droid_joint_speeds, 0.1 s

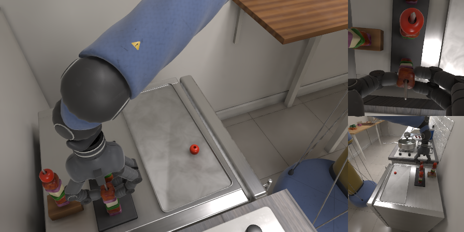R joints 96 -6 -130 37 -67 35 -46, 1029 28 955, 0 0 -100, -100 -7 0, 26, tips 0 -25 158, 15 23 160, -15 22 160. Torso joints 776. Camera 971 361 1548, -20 -64 -74, -95 31 -1

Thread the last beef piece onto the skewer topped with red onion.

[0.00, 0.00, 0.00, 0.00, 0.00, 0.00, 0.00, 0.82, 0.000, -0.012, 0.009, 0.000, 0.030, -0.001, 0.000, 0.030, -0.001, 0.000]
